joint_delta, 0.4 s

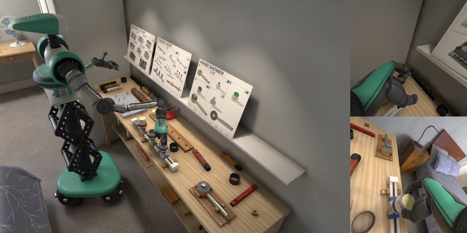R joints 27 37 15 58 -14 -96 88, 377 -677 146, 0 -1 -100, -53 -85 1, 41, tips 13 20 124, 24 74 125, 8 78 126, -10 43 56, -22 42 51. L joints -8 11 9 119 -9 -55 87, 500 342 213, 72 -28 -64, -36 -93 0, 52, tips 15 -13 124, 24 -81 125, 6 -80 125, -10 -41 66, -21 -39 60. Torso joints 396. Base. Camera -176 -1620 1096, 45 68 -58, 83 -55 1

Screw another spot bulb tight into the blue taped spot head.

R313524563682635637249510t502494501i499506500m499503499r500498506l501498505 L501500500499500500500500t500500500i500499500m500499500r500500500l500500500 B500500500
